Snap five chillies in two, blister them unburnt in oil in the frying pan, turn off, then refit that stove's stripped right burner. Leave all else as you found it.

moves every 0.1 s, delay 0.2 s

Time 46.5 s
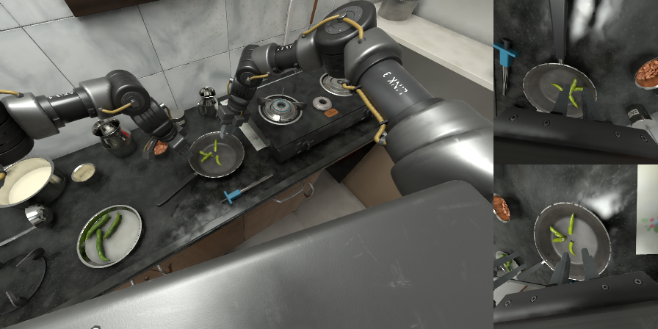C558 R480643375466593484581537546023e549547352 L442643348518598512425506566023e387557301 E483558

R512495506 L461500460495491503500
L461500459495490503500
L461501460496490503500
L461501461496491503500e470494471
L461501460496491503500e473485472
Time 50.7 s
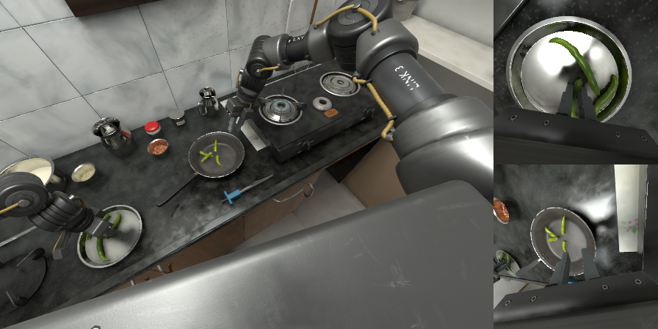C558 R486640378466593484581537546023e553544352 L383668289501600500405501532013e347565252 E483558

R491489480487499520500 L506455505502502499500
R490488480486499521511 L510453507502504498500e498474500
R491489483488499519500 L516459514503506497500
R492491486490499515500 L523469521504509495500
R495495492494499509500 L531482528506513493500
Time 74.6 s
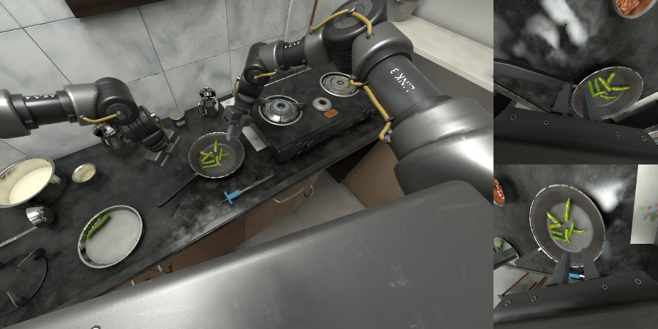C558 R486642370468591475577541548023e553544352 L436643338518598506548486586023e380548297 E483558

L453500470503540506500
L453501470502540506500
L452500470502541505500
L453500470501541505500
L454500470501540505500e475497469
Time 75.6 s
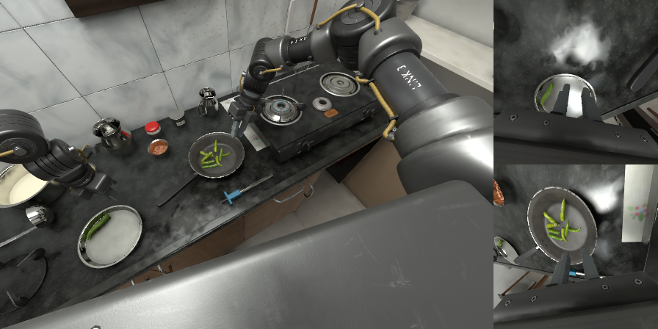C558 R488641371468591474577541548023e554544352 L389645308502600501595498469023e352544267 E483558

L473525483500509501500e490519479
L481518488500505501500
L490509494500503501500
hold
L501500500
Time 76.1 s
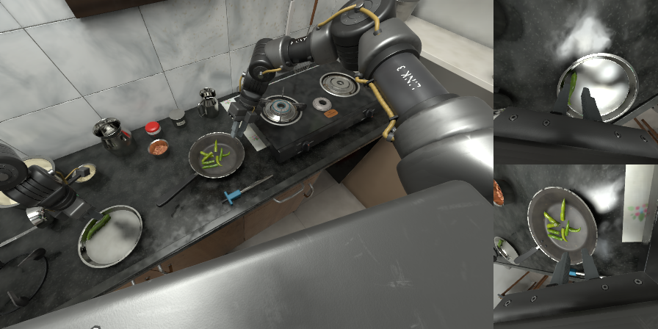C558 R488641371468591474577541548023e554544352 L374657299500600500587500450023e348552257 E483558

hold
hold
L499510500500498500500
L499520499500496500500
L499524498500496500500
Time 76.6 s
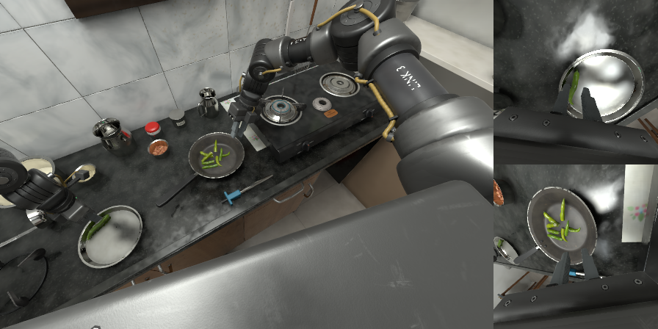C558 R488641371468591474577541548023e554544352 L374657298499600500586501450023e348552257 E483558

L500521499500497500500
L501518498
L504514497
L503508497
hold
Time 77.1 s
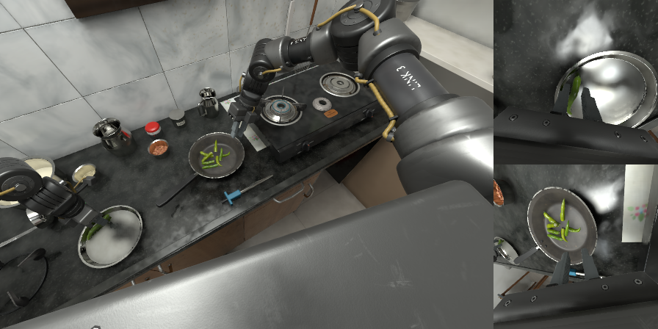C558 R488641371468591474577541548023e554544352 L374668298499600500589500454023e349559259 E483558

hold
L500499500500500500497
hold
hold
L500500500500500500497
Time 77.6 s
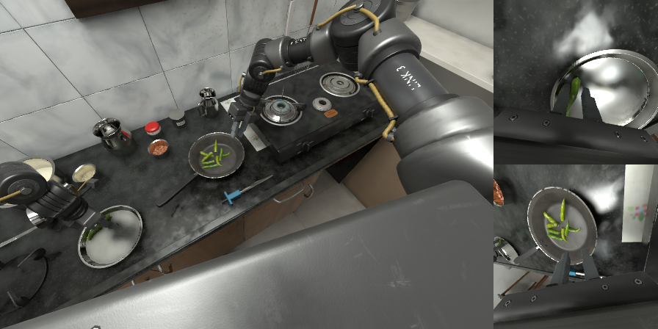C558 R488641371468591474577541548023e554544352 L374669297499600500589500454021e349559259 E483558

hold
L500500500500500500497
hold
L501500500500500500497
hold
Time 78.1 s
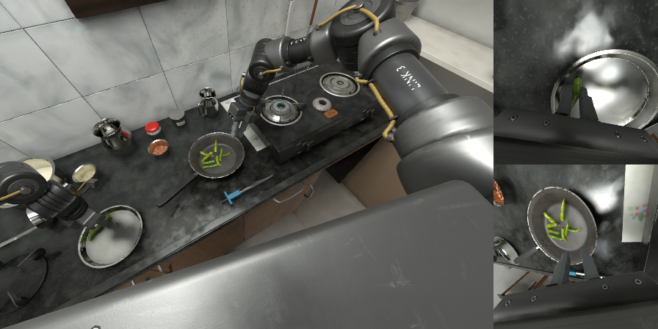C558 R488641371468591474577541548023e554544352 L374669297499600500589500454014e349559259 E483558

hold
L500500500500500500497
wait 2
R496496494496501507500 L501484501500499500500
R491492488493502515507 L502468502501497499500
R490489484491503520500 L506456503501495498500
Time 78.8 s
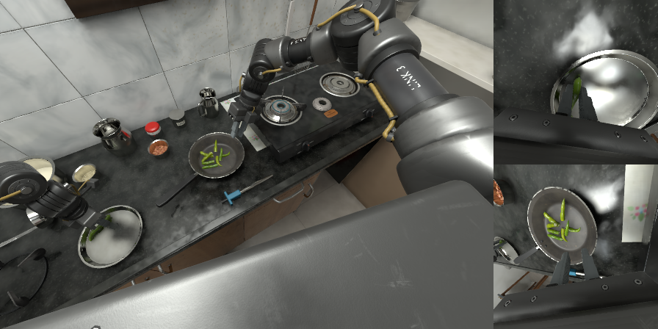C558 R488641371467591474577542548023e555545352 L375669297499600499589500454013e349558258 E483558

R490487483490504521513 L510454504500493498500e496473495
R492488485491503518500 L516459509499488496500
R493491489493502515500 L521469513498481494500
R495494494496501509500 L529480518498474491500
L536489523498468489500
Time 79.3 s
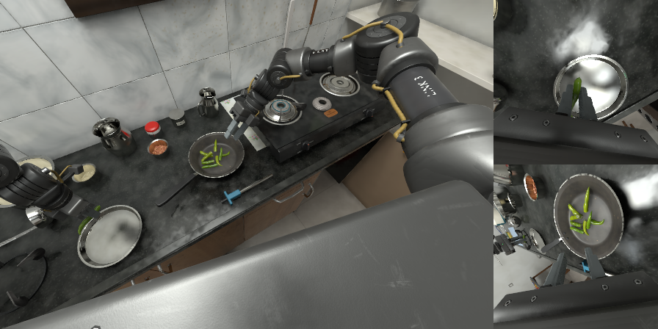C558 R483635364440571464561570536036e571554352 L379647300504600501595496468013e347547257 E483558

L541495525498463488500
R500500500 L544498528498461487500
L545499528498460487500e508512515
L545499529498460486500e508513515
L545499530497460486500
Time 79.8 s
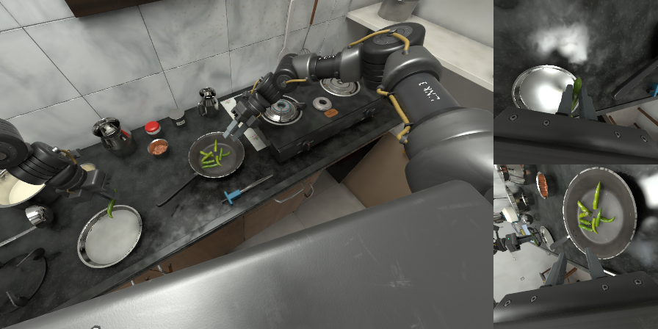C558 R482634362436567463558574534036e573555351 L399643312522597505594477526013e351551264 E483558

L545500529496460485500
L546498530493462484500
L547499529490463482500
L548498530488464481500
L548498530487465480500e518521519
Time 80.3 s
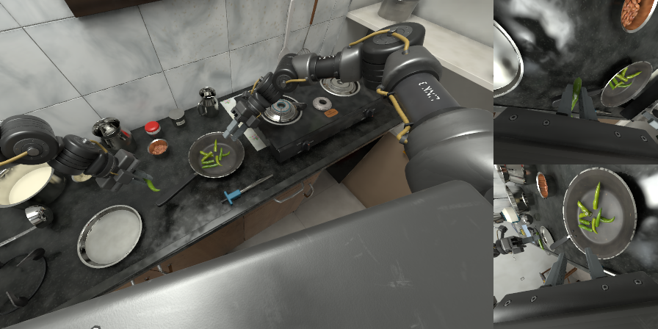C558 R482634362436567463558574534036e573555351 L422642327539590518547464580013e357560273 E483558

L548498530487465480500e519522518
L547499530487466480500
L547502531489469482500
L545506530491475485500
L543513528494483490500
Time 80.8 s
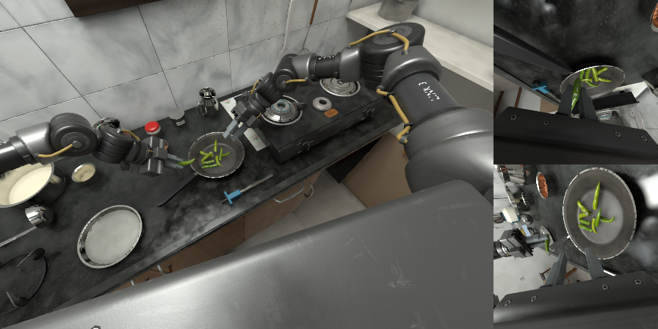C558 R482634362436567463558574534036e573555351 L446642343555579527481480596013e367572282 E483558

L540518526497491494500
L532518521e531514519
L522514515500499500500
L511508507
hold
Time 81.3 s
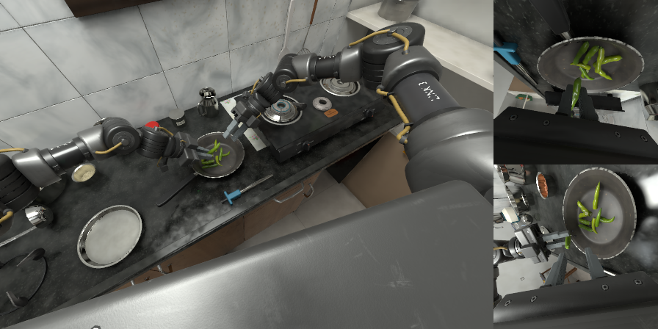C558 R482634362436567463558574534036e573556351 L466649356559574533459492591013e383582291 E483558

hold
hold
hold
R495505499498498499500 L500500500500500500497
R489510498496496498496 L500499500500500500497
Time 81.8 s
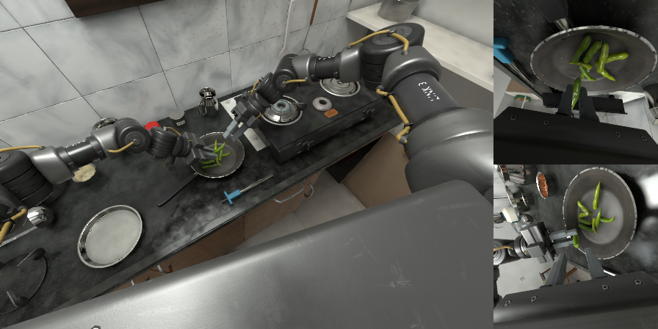C558 R482634362436567463558574534036e573556351 L468650357558574533459492591013e384582292 E483558

R484515494497496498500 L500500500500500500497
R483516491498498499496 L499500500500500500497
R485515490 L500500500500500500497
R489512492500500500500 L501499499500500500497
R494507495 L501499500500500500497
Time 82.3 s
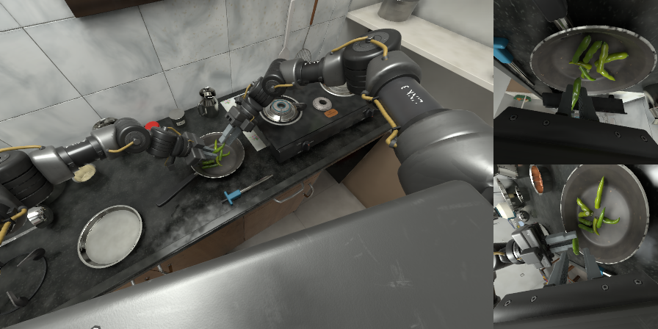C558 R476640360439566457558575533028e563560351 L468650357558574533459492591013e384582292 E483558

L500500500500500500497
R499500500 L500500500500500500497
R500500500500500500496 L500500499500500500497
L500500499500500500497
L500500500500500500497
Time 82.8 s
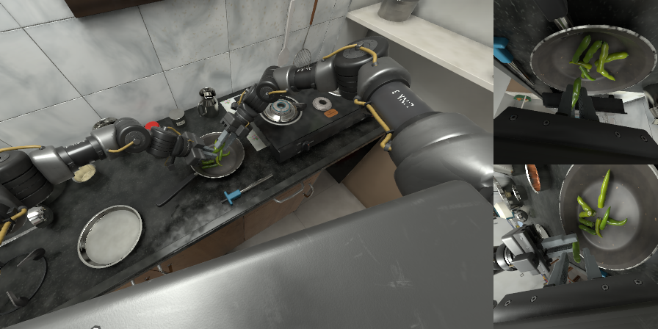C558 R474643358439567457558574533028e561562351 L468650357558574533459492591013e384582292 E483558

R500500500500500500496 L500500500500500500497
L500500500500500500497
R500500500500500500496 L500500500500500500497
L500500500500500500497
R500500500500500500496 L500500500500500500505
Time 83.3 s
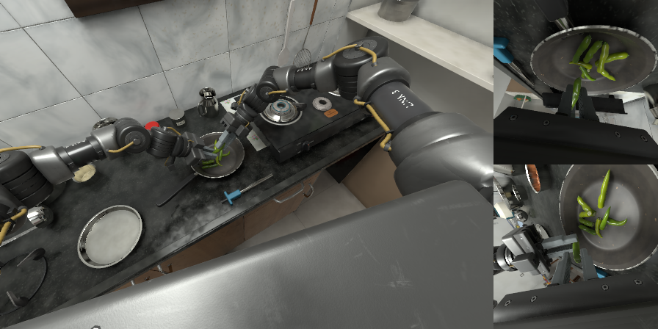C558 R474643358439567457558574533016e561562351 L468650357558574533459492591013e384582292 E483558

hold
R500500499500500500497
hold
R500499499500500500497
L500499500
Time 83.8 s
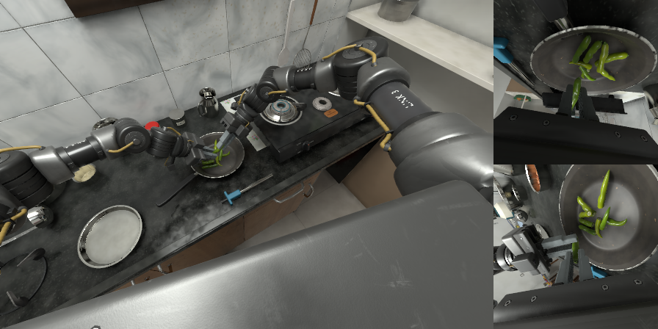C558 R474643358439567457558574533011e561562351 L468650357558574533459492591012e384582292 E483558

L500500500500500500500
R500500500 L500500500
R500502500502499498500 L500501499498500503500
R501504500504499495500 L499501499497500505500
R502505500505500493500 L499501498495500507500
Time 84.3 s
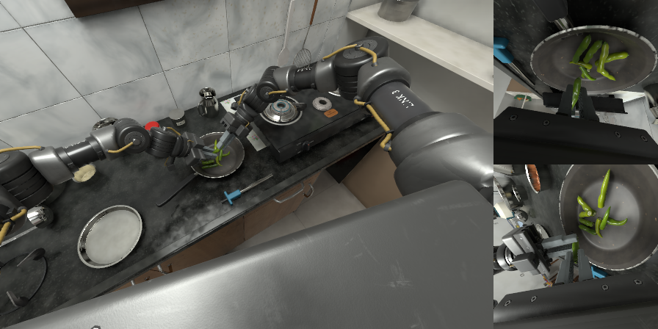C558 R474643358440567457558574534010e561562351 L468651357557575533459492591013e384582293 E483558

R502507500505500492500 L498501497494501508500
R502508500505500491500 L498501497494501509500
R503509500506500491500 L498500497495501508500
R503508501505500492500 L498499498496500507500
R503508501505500493505 L498498498496500506500
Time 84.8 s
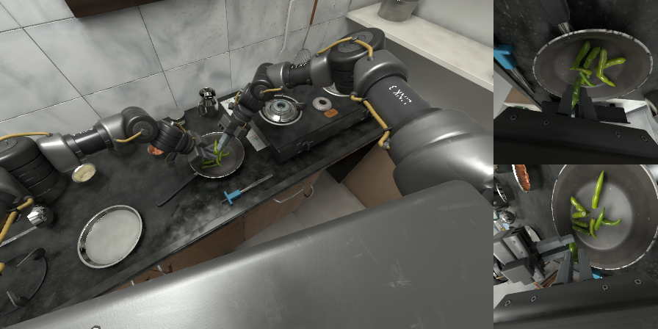C558 R474645358448577462566564540011e557558352 L467652356547585525461494592013e390577298 E483558

R503508501505501493500 L498497498496500505500
R504508501505501493500 L499496498496500504500
R504508501504501494505 L499496498497500504500
R503509501504500494500 L499496498497500503500
R503509500504500494500 L499496498497500503500
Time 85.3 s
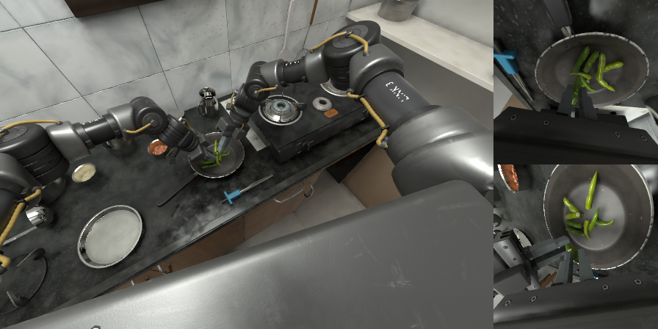C558 R475647358455583466571556543012e553555352 L467652355538590520461496592013e396573302 E483558

R502508500504500495500 L499496498497500503500
R501507498503500496505 L499497499497501504505
R502508499503500495500 L500497499497501504500
R502509498503500495500 L500496499497500504500
R501509498503500495500 L499496498498500504500
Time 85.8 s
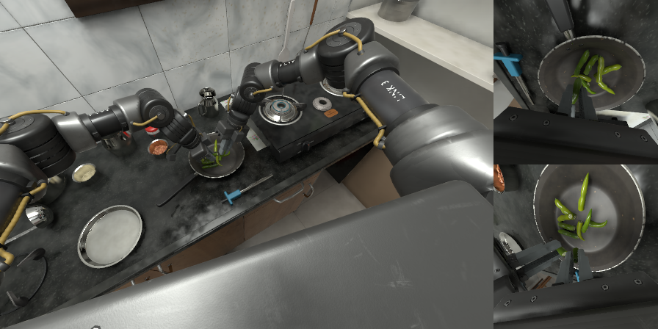C558 R476651358463588471575547547010e550554352 L466651354531594514463498593013e400569305 E483558

R501510498502500496500 L499494498498500504500
R501509498502500497500 L499493498498500503500
R502510499502500498500 L501491500498500502500
R503509499501500498500 L501492500
R501505499 L501495500500500501500
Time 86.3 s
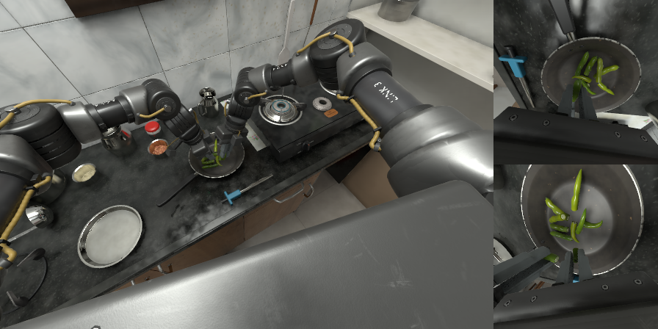C558 R477655357469592475578540548010e546555351 L466648354525596510463500593013e404566308 E483558

L500498500
hold
hold
hold
R498503502 L498511497
R495507504 L495523493e495511496
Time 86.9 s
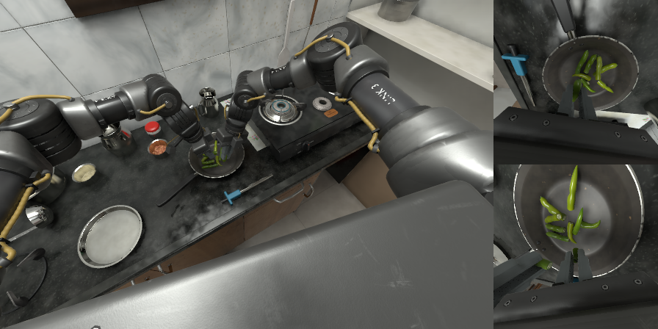C558 R477657357470592475578539549010e546556351 L466647354524596510463500593012e405565308 E483558

R493511504 L493533490
R493510505 L493533491
R495509504 L495529492
R497506503500500500513 L497523493500500500511
R498503501 L498513496
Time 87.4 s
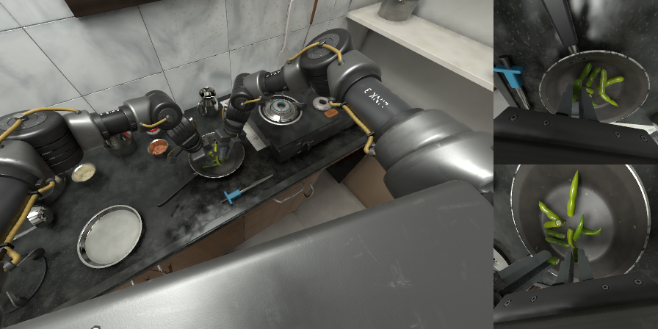C558 R475660359470592475578539549010e541560350 L464659350524596510463500593012e403573305 E483558

hold
hold
R500500500
hold
hold
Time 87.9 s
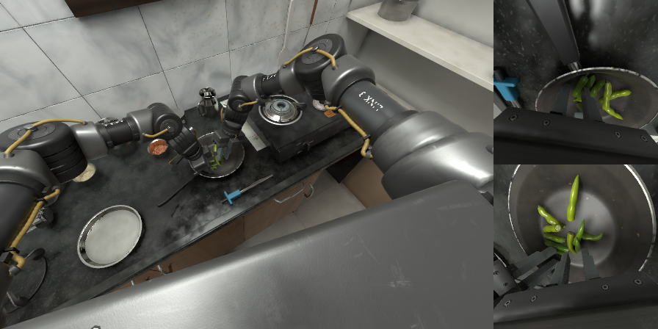C558 R474662359470592475578539549023e540560350 L463664349524596510462500593023e403575305 E483558

R503488502 L500485499499499500500
R506475505 L499469499497497500500
R509466507e512472505 L495456497496494501500
R511466505501501500500e515469503 L491454492494492502500
R516464503504502499500e523467504 L484454488491489503500e490467502
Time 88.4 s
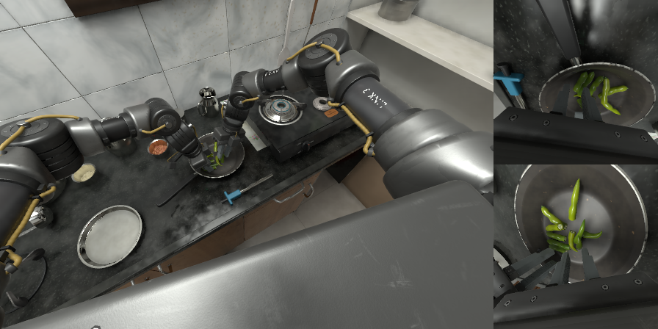C558 R475655360470592475578539549023e543554351 L462656349524597508460502592023e401569305 E483558

R522461501507504498500 L477456484489487504500e488458500
R528458498510505498500 L471458480488485505500e487448500
R533455496513506497500 L468459477487483506500e487445496
R535455494514507497500 L467461475486482506500e489445493
R535453495514508497500 L467460475486483505500e491445490
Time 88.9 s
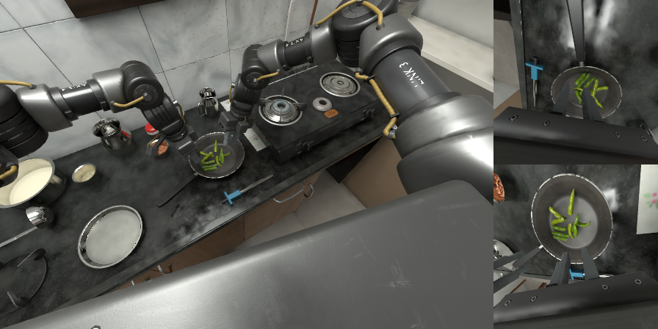C558 R486637361470595487582532548023e559536351 L452635341517599497441513579023e394548305 E483558

R536455495514508497500 L465461476486483506500e491446487
R539459494514508496507 L464464475486482507504e491457486
R543466494515508496500 L462469474486481508500e492462485
R548473493517508497514 L459474472486480510505e493466485
R551480492517509497500 L457481470487480512500e496470486
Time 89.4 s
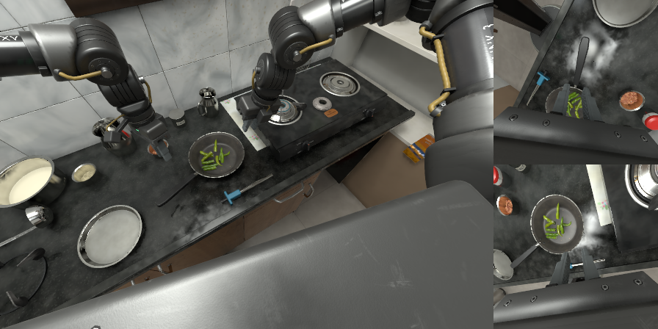C558 R504614359476596516589516542024e577515345 L434615329510597479418520553027e389523299 E483558

R552483492517509497503 L455485468487480513505e495478488
R543487493514507498500e518491490 L454487468486480514500e496482489
R531490495510505498500e511495494 L456488470487481513503e498484491
R516495498505503498500 L465490476489485511500e499489494
R506499500502501499500 L475493483492490508500e501492496
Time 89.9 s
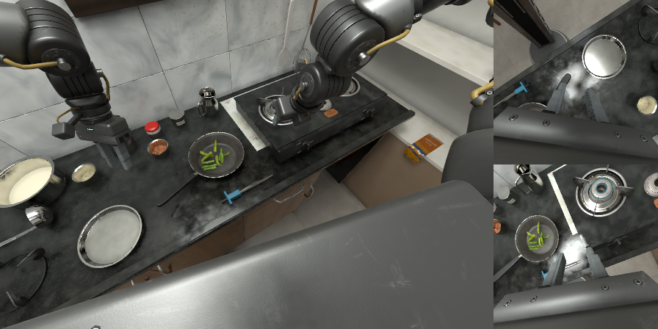C558 R528604355483588545595502532040e589509339 L412606314501591459402509517040e386511292 E483558

L486497491496495505500e503495499
hold
hold
L501500500500500500500
R500500500
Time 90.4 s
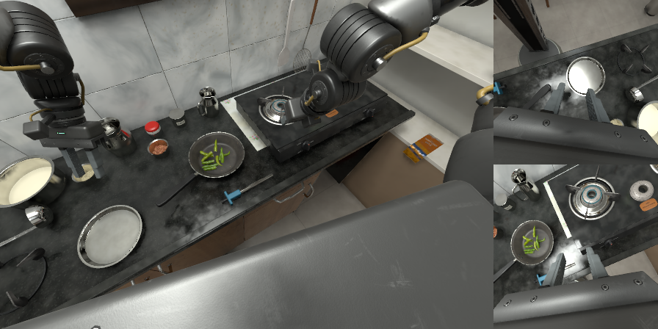C558 R531603355484586548595500530040e589508338 L403603307498587451400500503040e386509291 E483558

B500500497
B500500486
B500500470
R502500500 B500500455
L503499501 B500500442
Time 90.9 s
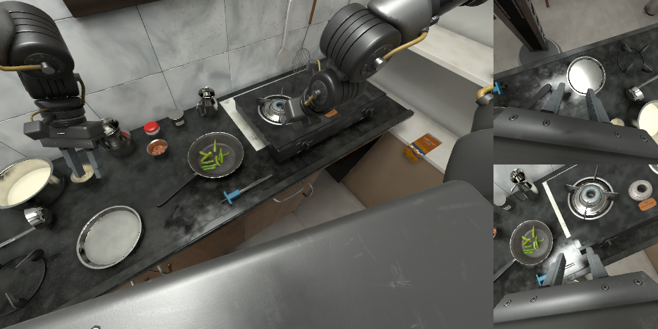C558 R531603355485587548595500530040e591508337 L403604307499587451400500503040e388509293 E483558

R504500500500501500500 L503499501 B500500433
B500500426
L501500500 B500500425
B500500427
B500500432
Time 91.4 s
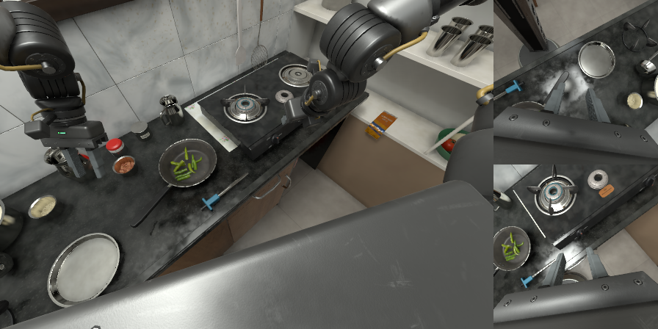C558 R531603355485587548596500529040e592508335 L403603308498587450400500503040e388509294 E483558

B500500439
B501500450
L499500499 B501500464
R498500500 L498500499 B500500479
R497500500 L497500499
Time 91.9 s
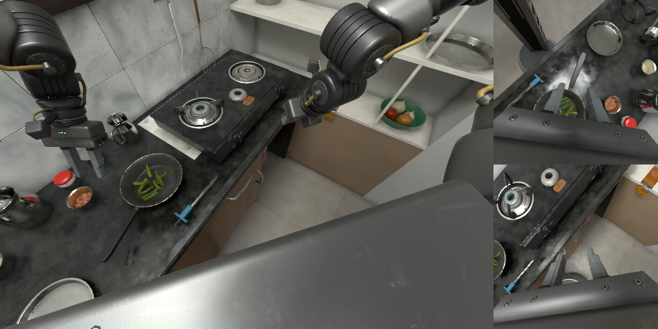C558 R531603355485587548596500530040e589508337 L403603308498587450400500503040e387509292 E483558

R497499499500499500500 L497500498
R498499499
R499500500500500500500
hold
hold
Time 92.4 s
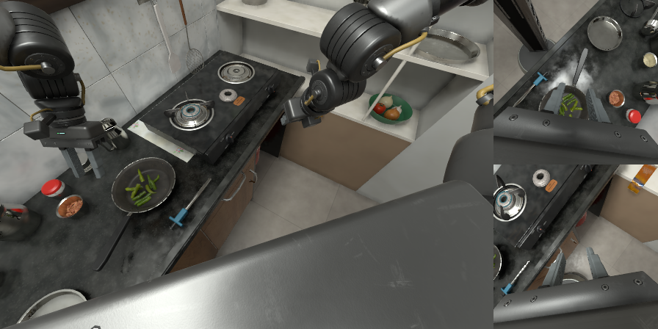C558 R531603355485587548595500530040e589508338 L403603307498587451400500503040e387509291 E483558

hold
hold
L494504510507500500500
L489508521514500500500
L483512531520500499500
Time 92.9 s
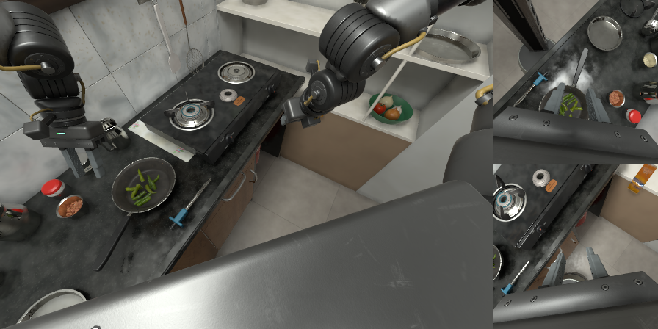C558 R531603355485587548595500530040e588508338 L403603308498587451400500503040e385509290 E483558

L481513535522500499500
L479514539524500499500e469515481
L480514540525500499500e466522480
L480513539525500499500e466525479
L479512538525500499500
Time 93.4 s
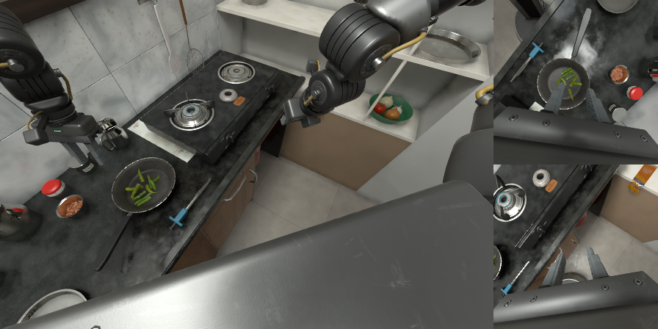C558 R531603355485587548595500530040e588508338 L394610325499599485400500503040e372515282 E483558

L478513538524500499500
L477514537522500500500
L475516534518500500500
L471519532513500500500
L467523529508500500500e496522502
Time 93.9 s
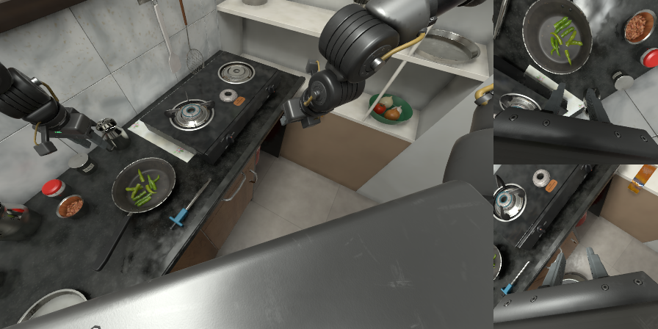C558 R531603355485587548595500530040e588508338 L383617344501597524400500503040e360526274 E483558

L465526527505500500500e501522508
L464527524e503527511
L465526522e506529514
L472521517
L480516513
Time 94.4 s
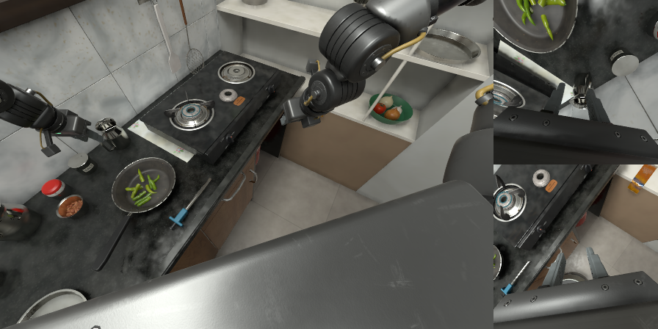C558 R531603355485587548595500530040e588508338 L366629357501594534400500503040e360539278 E483558

L490508507
hold
hold
hold
hold
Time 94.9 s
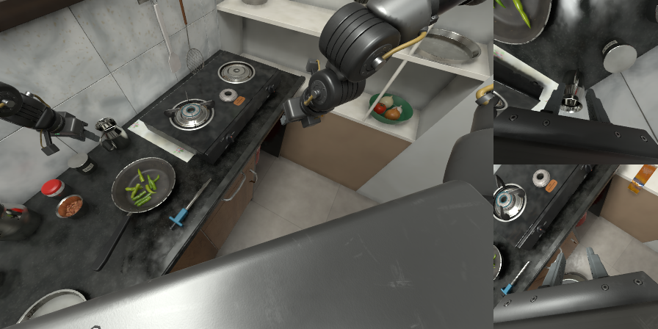C558 R531603355485587548595500530040e588508338 L359634362501594534400500503040e362543281 E483558

L499513504
L498527509500501500500
L498538513
L498540515500501500500
L500539514
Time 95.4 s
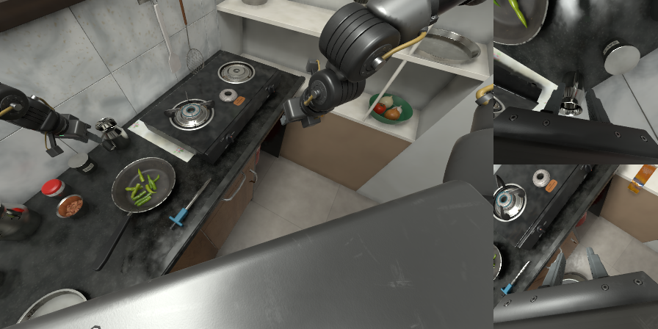C558 R531603355485587548595500530040e588508338 L358641364501594534400500504040e366550285 E483558

L501534512500500500488
L501527510
L500519507
L500510503
L500503501
